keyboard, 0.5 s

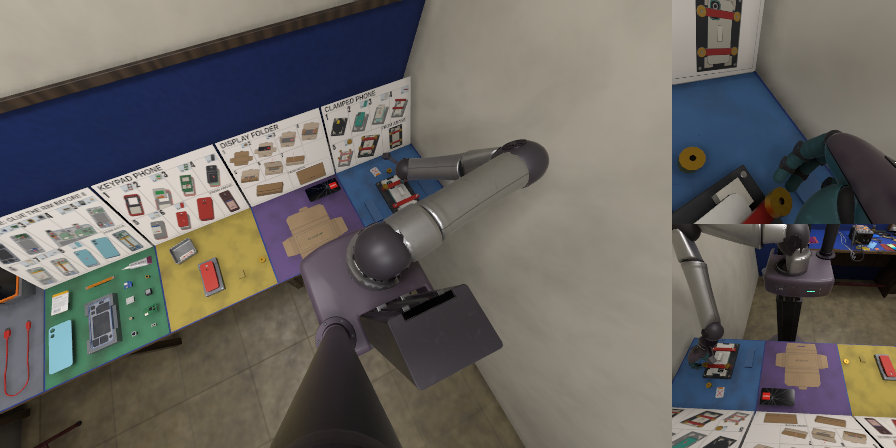R 320 876 567, 3 100 2, 66 -3 75, 40, tips 15 19 124, 23 74 125, 6 74 126, -10 40 66, -21 40 59. Base. Camera 933, 0 93 36, 100 0 0

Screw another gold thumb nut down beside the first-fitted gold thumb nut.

> d3 r1 w2 q59 x15 thumb 0 9 0 index 0 -10 0 middle 0 -10 0 little 0 -1 1
